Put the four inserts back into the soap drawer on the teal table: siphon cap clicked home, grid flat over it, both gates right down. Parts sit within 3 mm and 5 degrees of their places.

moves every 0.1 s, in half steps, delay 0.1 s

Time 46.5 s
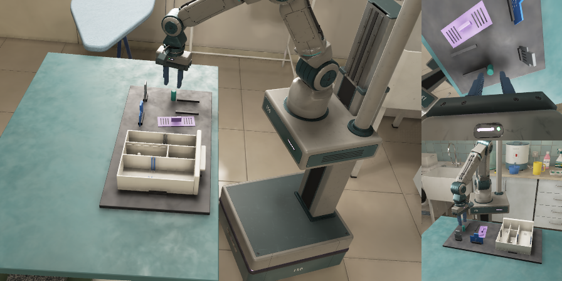C542 R482720559500600500404500526036e554613542

hold
hold
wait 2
R504510499
R508522497
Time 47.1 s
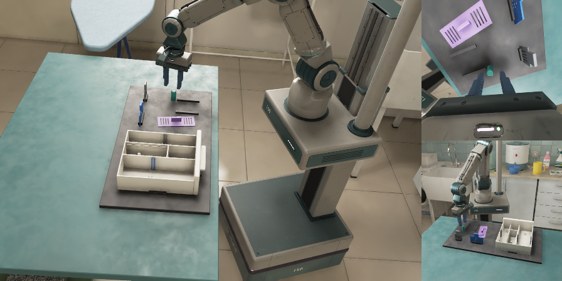C542 R482720559500600500404500527036e554613542

R506536498
R503540500
R501536502
R501526502
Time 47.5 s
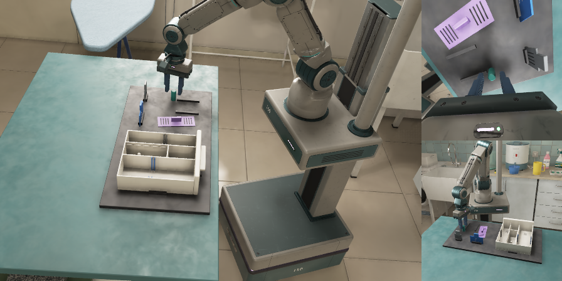C542 R483728559500600500404500527036e551615541

R500512500
R500504500
hold
R500500500500498500464
hold
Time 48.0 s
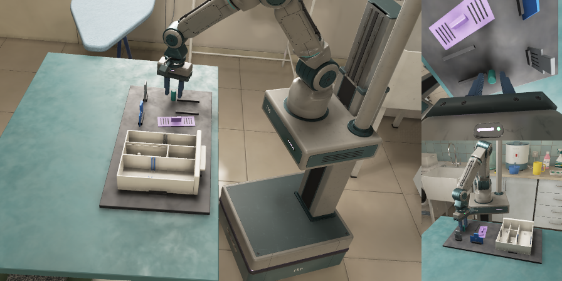C542 R483729559500600500404500527036e550616541

hold
hold
R500490500
R502476499
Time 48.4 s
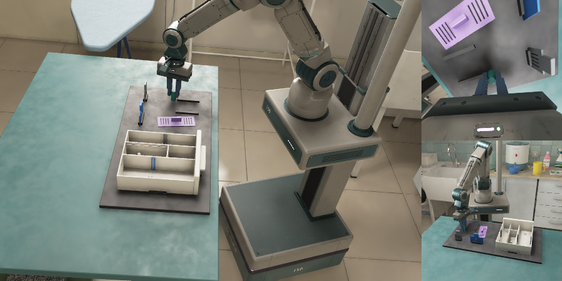C542 R483729559500600500403500526017e550616541

R497454485500498500500
R490434458500494500500
R482430430502492499500
R478440407502490499500
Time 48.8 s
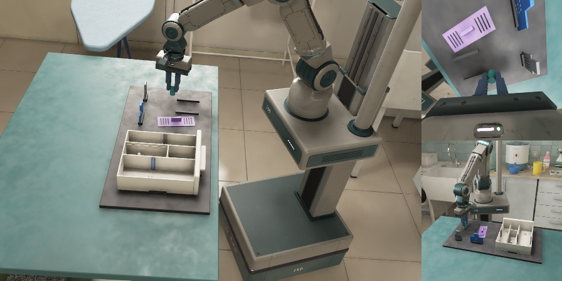C542 R481718552500600500403500523017e555613540

R476456394500490500500e509506461
R473466389500490500500e501512457
R472474385500490500500e493518456
R470482386500490500500e487524458
